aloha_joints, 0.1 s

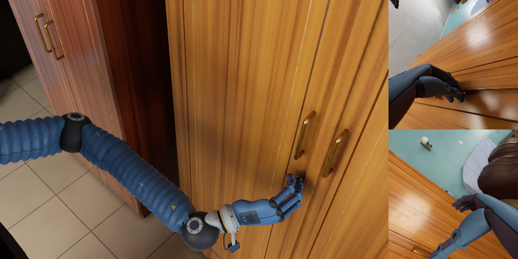R joints -38 48 83 130 75 -37 106, 431 -696 1136, 87 49 9, 50 -86 -11, 116, tips 15 -27 139, 23 111 142, 6 111 142, -11 111 137. L joints 75 -4 -86 91 -44 -61 35, 742 -399 909, 100 -1 -1, 0 82 -57, 1, tips 15 -32 145, 24 -48 142, 6 -49 143, -10 -42 138. Torso joints 220. Camera 214 -614 1689, 48 48 -74, 69 -72 -2
[1.317, -0.066, -1.505, 1.582, -0.773, -1.058, 0.612, 0.01, 0.015, -0.032, 0.145, 0.024, -0.048, 0.142, 0.006, -0.049, 0.143, -0.010, -0.042, 0.138, -0.659, 0.844, 1.449, 2.274, 1.305, -0.654, 1.844, 1.00, 0.015, -0.027, 0.139, 0.023, 0.111, 0.142, 0.006, 0.111, 0.142, -0.011, 0.111, 0.137, 0.220]

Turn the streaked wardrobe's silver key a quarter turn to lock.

[1.259, -0.117, -1.502, 1.497, -1.030, -1.204, 1.030, 0.00, 0.017, -0.059, 0.140, 0.020, -0.036, 0.136, 0.005, -0.039, 0.138, -0.010, -0.043, 0.138, -0.659, 0.845, 1.448, 2.275, 1.305, -0.653, 1.845, 1.00, 0.015, -0.027, 0.139, 0.023, 0.111, 0.142, 0.006, 0.111, 0.142, -0.011, 0.111, 0.137, 0.220]
